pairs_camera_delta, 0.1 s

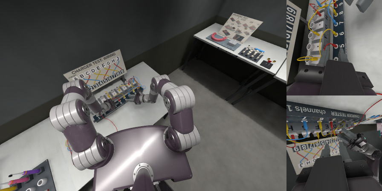R -127 24 871, -90 0 44, -25 82 -51, 32. L -253 56 905, 30 -23 92, 43 90 9, 32. Base. Camera 908, 0 -53 -85

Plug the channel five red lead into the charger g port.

R: position x=+0 y=+0 z=+0 rotation rx=-0.1 ry=+0.0 rz=+0.0 | L: position x=+0 y=+0 z=-2 rotation rx=-5.0 ry=+4.1 rz=-17.2 | base forward=+0 left=+0 turn_left=+0.0
